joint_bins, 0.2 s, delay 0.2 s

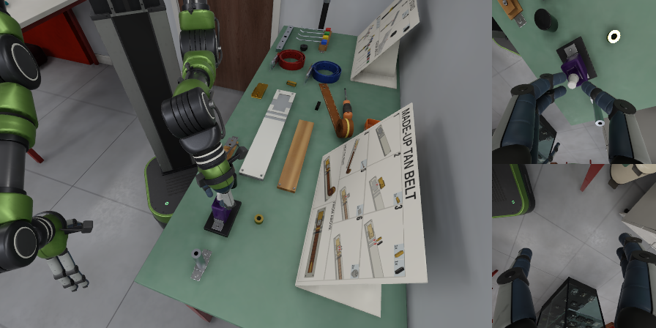R joints 2 47 29 -2 -116 -2, 635 -246 906, 0 0 -100, 100 0 0, 126, tips 0 -75 146, 12 74 147, -12 74 147. L joints -14 25 82 -19 -78 -148, 641 106 984, -11 -2 -99, 94 33 -11, 22, tips 0 20 145, 12 -20 146, -12 -19 147. Torso joints 736. Base. Camera 957 72 1507, -58 20 -79, 33 94 -1

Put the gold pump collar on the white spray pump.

128 128 128 128 128 128 255 128 128 128 128 128 128 128 128 128 127 130 133 120 118 139 83 128 132 128 128 124 128 128 124 128 128 128 128 128
